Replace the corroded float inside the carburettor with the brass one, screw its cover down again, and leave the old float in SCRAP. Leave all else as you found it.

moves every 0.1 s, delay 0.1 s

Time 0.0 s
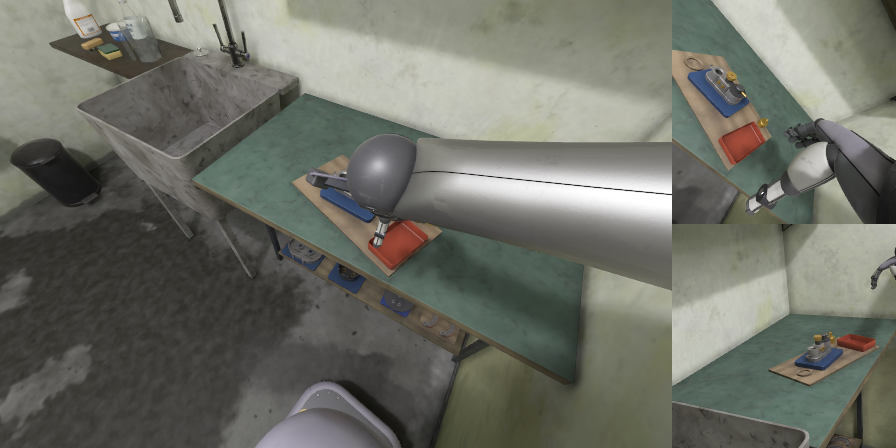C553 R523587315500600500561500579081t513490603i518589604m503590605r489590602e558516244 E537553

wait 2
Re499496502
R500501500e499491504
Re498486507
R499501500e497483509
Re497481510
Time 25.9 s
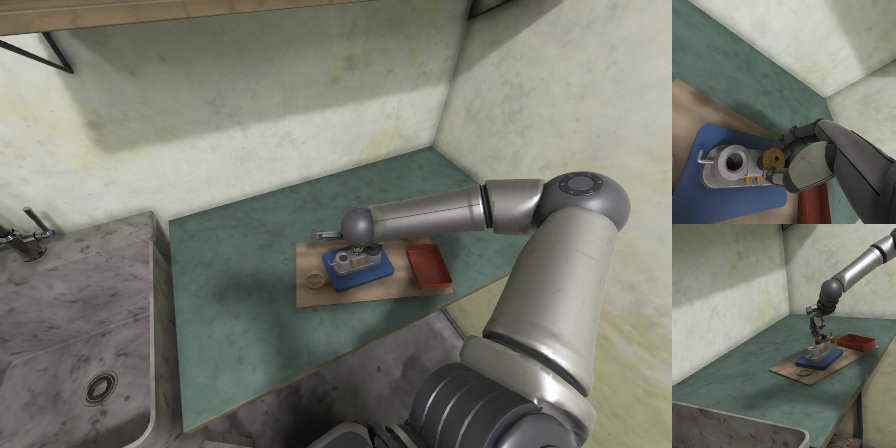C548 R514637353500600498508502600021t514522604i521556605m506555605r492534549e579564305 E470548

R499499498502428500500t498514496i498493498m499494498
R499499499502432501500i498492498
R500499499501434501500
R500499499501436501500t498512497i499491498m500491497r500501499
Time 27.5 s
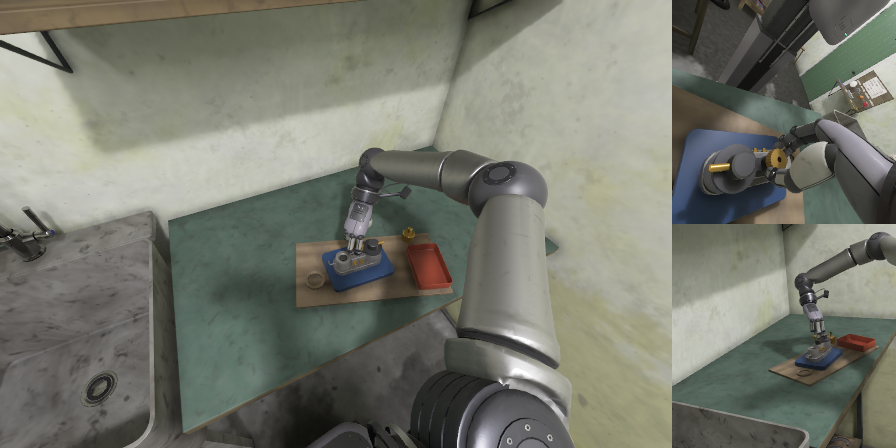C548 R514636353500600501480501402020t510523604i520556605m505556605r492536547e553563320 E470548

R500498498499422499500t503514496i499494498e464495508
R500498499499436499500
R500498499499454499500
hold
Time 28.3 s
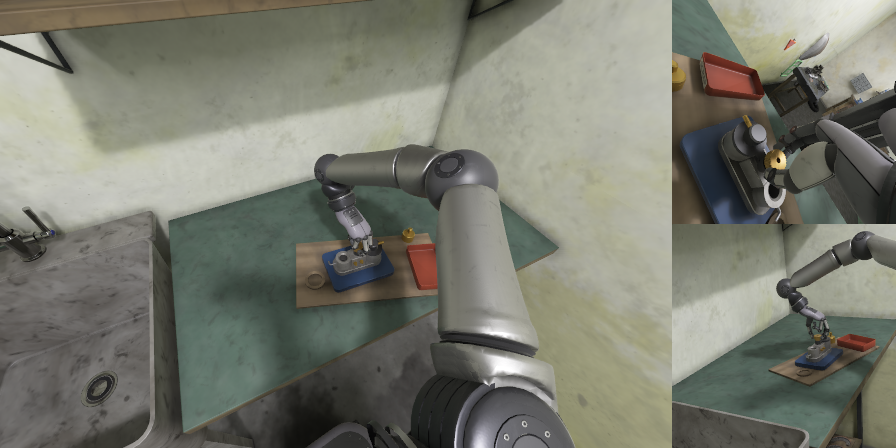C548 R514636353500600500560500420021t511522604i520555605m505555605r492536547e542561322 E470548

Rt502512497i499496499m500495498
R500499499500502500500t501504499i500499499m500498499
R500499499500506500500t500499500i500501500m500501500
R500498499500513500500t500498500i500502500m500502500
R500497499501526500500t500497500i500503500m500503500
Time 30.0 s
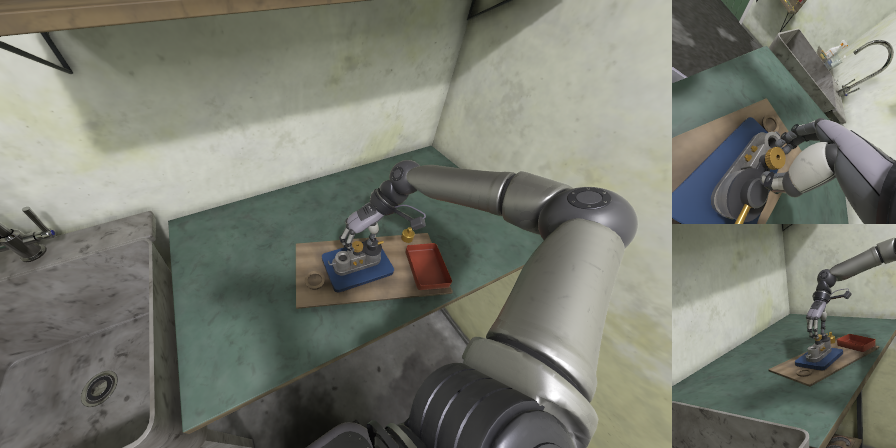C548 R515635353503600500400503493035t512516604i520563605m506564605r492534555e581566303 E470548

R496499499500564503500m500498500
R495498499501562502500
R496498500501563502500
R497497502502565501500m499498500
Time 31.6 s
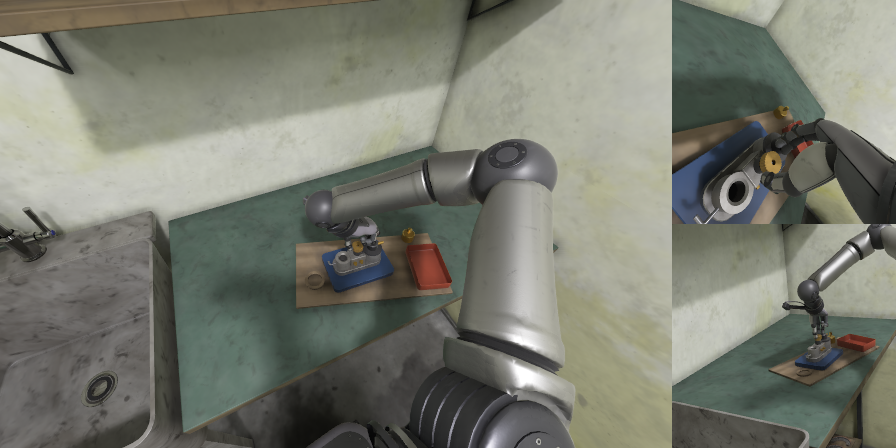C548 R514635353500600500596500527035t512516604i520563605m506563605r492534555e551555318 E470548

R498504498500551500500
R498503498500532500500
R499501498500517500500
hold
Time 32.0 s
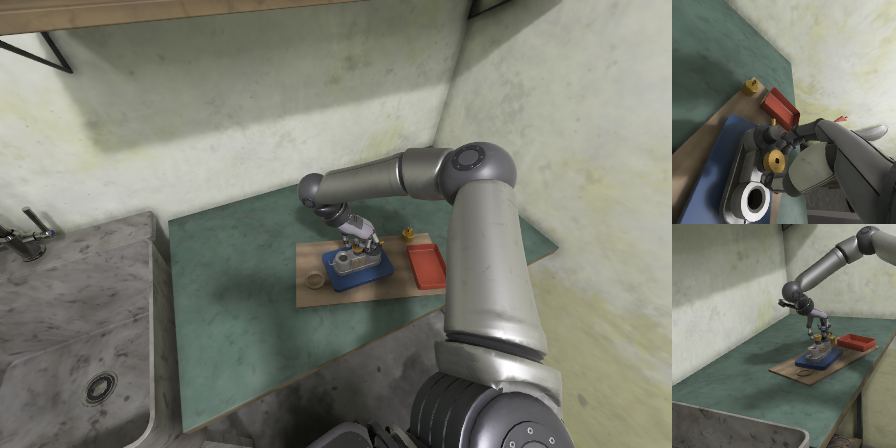C548 R514636353500600500598500482035t512516604i520563605m506563605r492534555e545558320 E470548

hold
hold
hold
Rt500505500i500495500m500495500
Rt500510500
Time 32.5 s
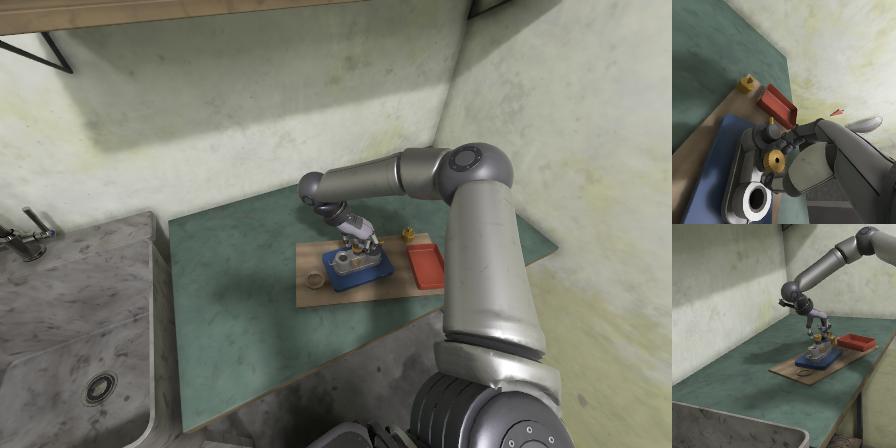C548 R514636353500600500598500480033t512517604i520562606m506562605r492534555e545558320 E470548

R500499499500498500500t500505500i500494500m500494500
R500499499500497500500t500499500i500494500m500494500
R500500499500492500500t500502500i500499500m500499500e505501499
R500500499501485500500t501508498i500498499m499499499
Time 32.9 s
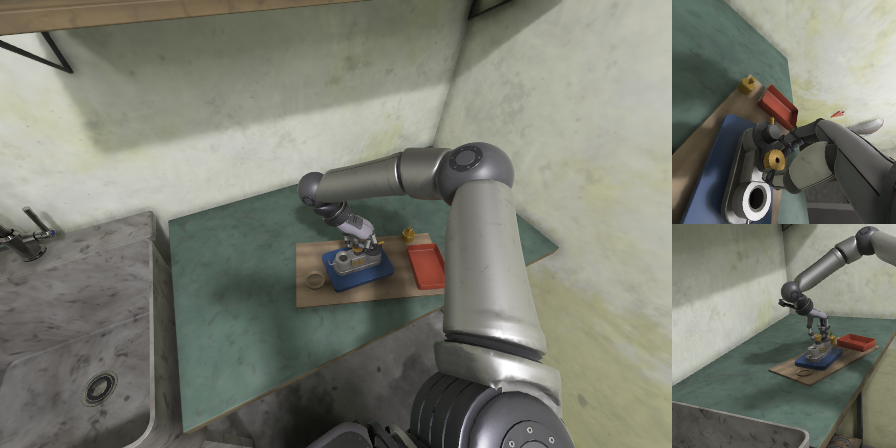C548 R514636353500600500599500483025t512519605i520556606m506556606r492534555e545558320 E470548

R499499499501471500500t501515497i499496499m499497498r500500498
R500499499500457500500t501518495i499493498m500494497e518493494
R501499499500441500500t501516496r500500497
R501499499500429500500t501516496i499492498m500493498e540493485
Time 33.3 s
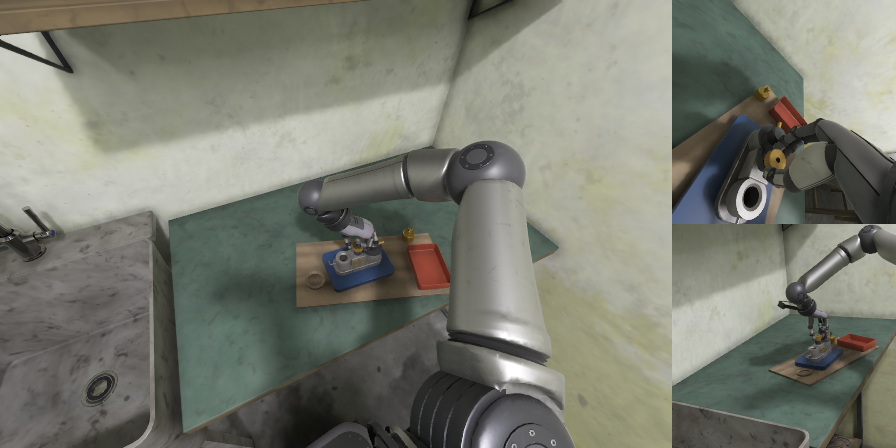C548 R514636353500600500598500520021t513521604i520555605m505555604r492534553e550556319 E470548

R501499499500421500500r500500498
R500499498500418500500t501517495r500500498
R500499498500416500500i499494498m500495498r500500498e569516466
R500499498501417499500
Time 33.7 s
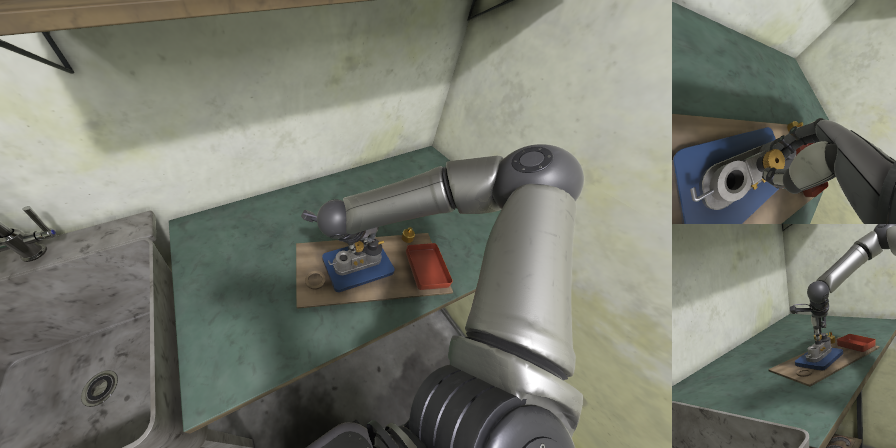C548 R514636354499600499552501585021t513521605i520555605m505554605r492534551e566556312 E470548

R500499498501421500500r500500498
R500499498502427500500
R499499498502432500500
R498499498502435501500t497515496i499491498r500501499e534564465
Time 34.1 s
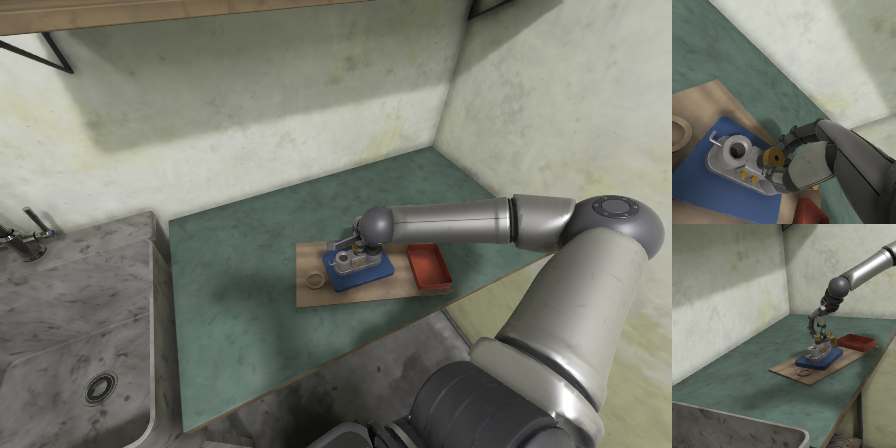C548 R515636353501600498477502597021t515523604i520557605m506555605r492534549e585569299 E470548

R498499499501436501500
R499499499501437501500t497513496i499489497m499492497r500501499
R500499499501438501500
R501499499501439501500
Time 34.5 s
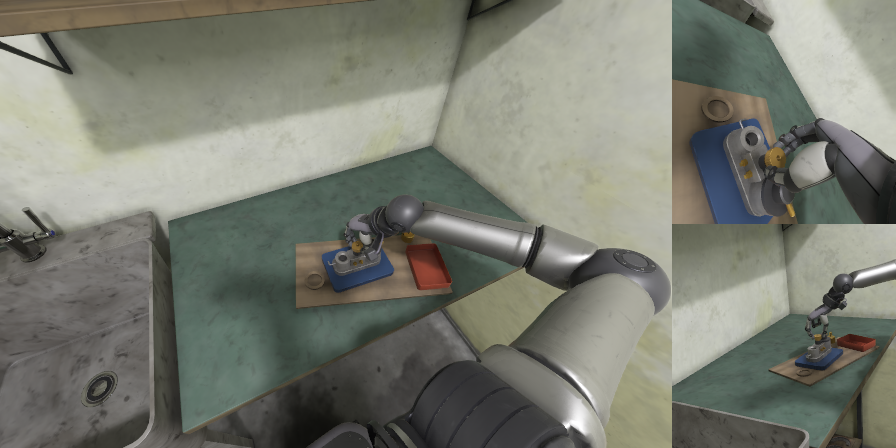C548 R514636353501600499422502563021t511524604i521557605m505557605r492535548e589579294 E470548

R501499500500439501500t501513496r500501499
R501499500500438501500
R500499500500435501500
R500499500500429502500
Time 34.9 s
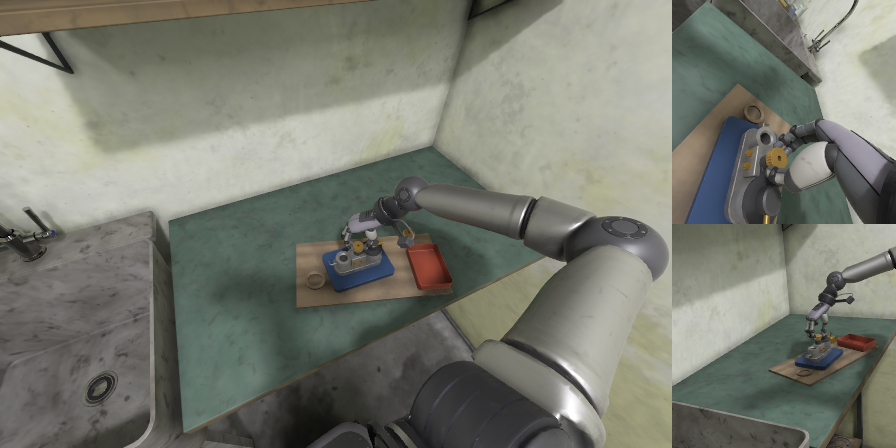C548 R515636353503600500400503504021t511524604i521557605m505558605r492536547e583567302 E470548

R499499500499423502500
R498499500499418502500t502511497m500489496
R498499499498416502500
R498499499498415501500
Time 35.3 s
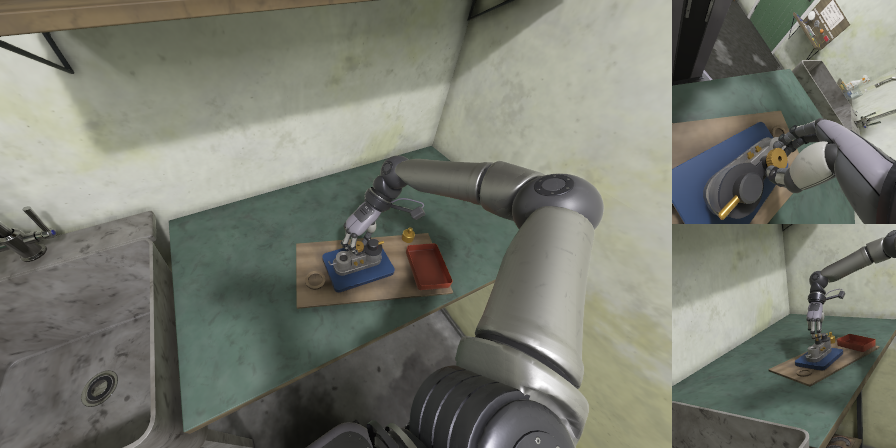C548 R515636353501600501429502430021t511524604i521556605m504558605r492536547e565563314 E470548

R498499498498415501500
R498499498499415500500t503513497i498491498m501490497
R499498498499420500500t503512497i498493498m501492498
R499498499499432499500t503511498i498495499m500494499e469496506
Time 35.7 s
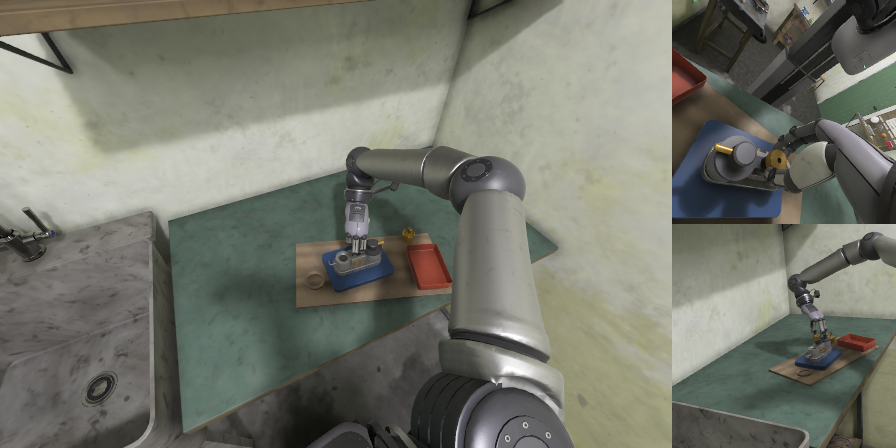C548 R514636353500600501508501400021t512522605i520554605m505556605r492536547e547562321 E470548

R499498499499448499500m500495499
R499499499499468499500
Rt501512497
hold
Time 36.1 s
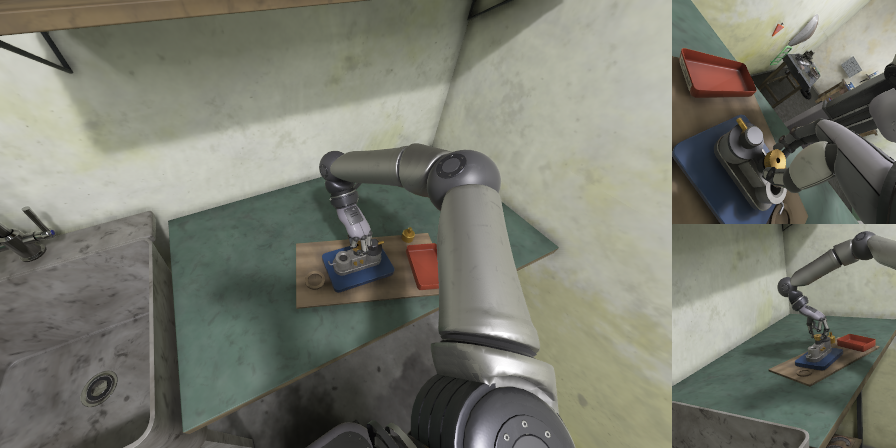C548 R514636353500600500551500414022t513521605i519555605m505555605r492536547e542561322 E470548

R500499499500498500500
hold
hold
Rt500508498i500496499m500497499
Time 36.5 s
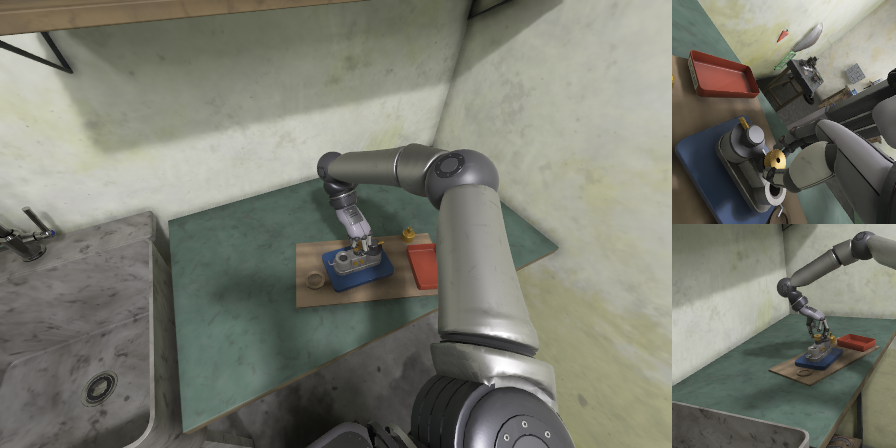C548 R514636353500600500553500415022t513521605i519555605m505556605r492536547e542561322 E470548

R500499498500502500500t500502500i500499500m500499500
R500499498500506500500t500499500i500501500m500501500
R500499499500512500500t500498500i500503500m500502500
R500498499500526500500t500497500i500504500m500504500
R500497499501540500500t501495500i500506500m500506500r500500501
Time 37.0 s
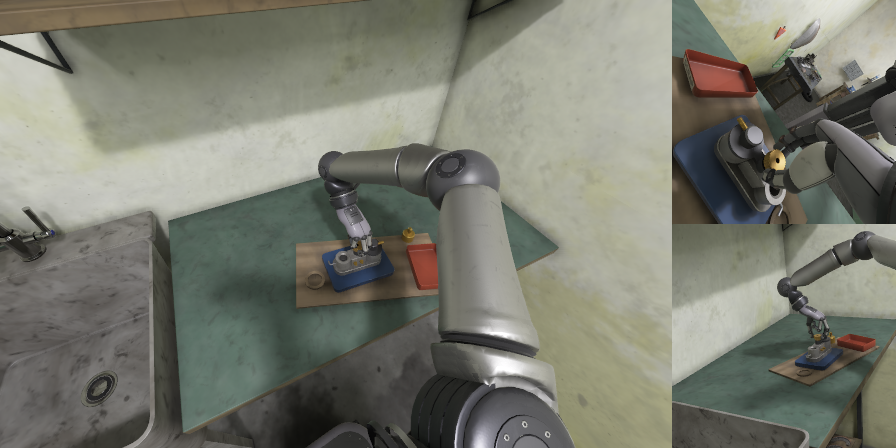C548 R514636353500600500547500412026t512519605i520557605m505557605r492536547e543562322 E470548

R500495499501557500500t500497500r500499504
R500495499500570500500r500499504
R500495499500579500500r500499505
R500496499500583501500r500499505e560502478
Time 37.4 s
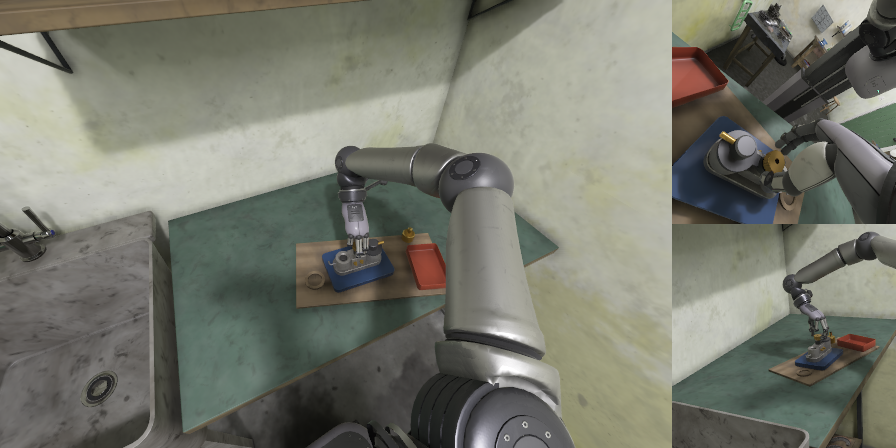C548 R514635353500600501491501400035t513515605i520562606m505563605r492535551e552562320 E470548

R500497499500585501500
R500498499499586501500
R499498498499585501500r500500501
R499499498499583501500
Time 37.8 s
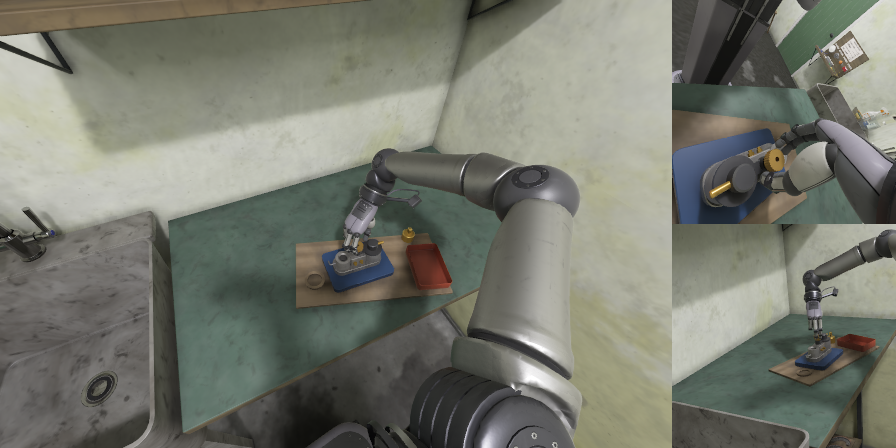C548 R515635353502600501417502444035t512515605i520563606m505563605r492534555e571563310 E470548

R497499498500576502500e553523456
R496499498500568503500
R495499499500562503500
R494499499500560503500m500497499e525553472
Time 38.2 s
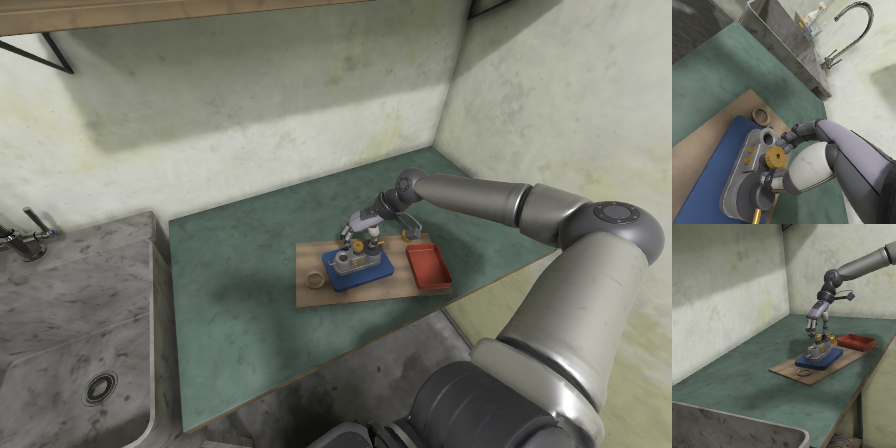C548 R515635353502600500402502519036t512515605i520563606m505565606r492534555e586571298 E470548

R495498501501562502500
R497497502502565501500m500497499
R499496503502566500500t500501500m500499500
R499496503503566501500
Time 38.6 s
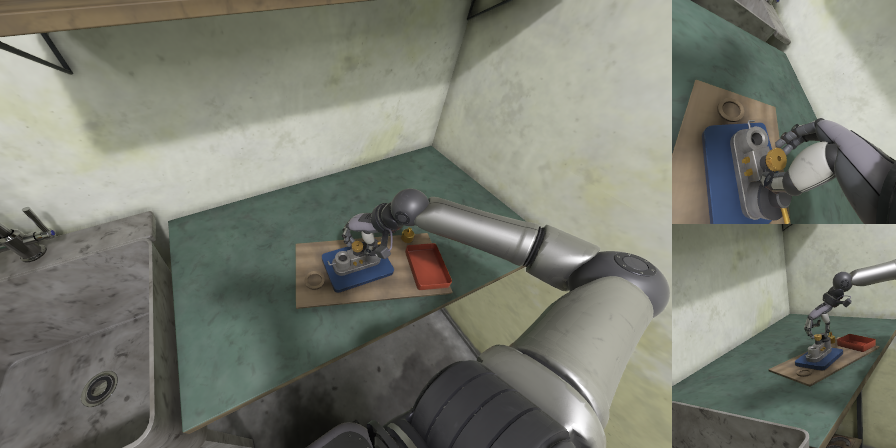C548 R514635352501600498432502573035t512515605i520563606m505563605r492534555e589580293 E470548

R499497503502568501500
R499497502502571501500m500501501
R498498502502575501500
R497498501502580500500m500501500
